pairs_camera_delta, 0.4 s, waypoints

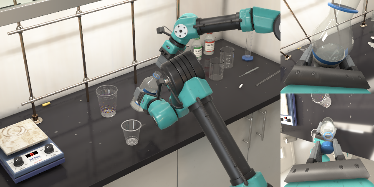R 92 -116 1852, -47 76 45, 57 -13 81, 32. L 21 4 1924, -36 -43 83, 84 23 49, 69. Camera 1123, -3 -86 -51

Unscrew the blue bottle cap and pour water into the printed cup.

R: position x=+1 y=-1 z=+0 rotation rx=-0.1 ry=+0.1 rz=+0.0 grip=-8 | L: position x=-12 y=-1 z=-3 rotation rx=-0.9 ry=-1.7 rz=+0.4 grip=-6
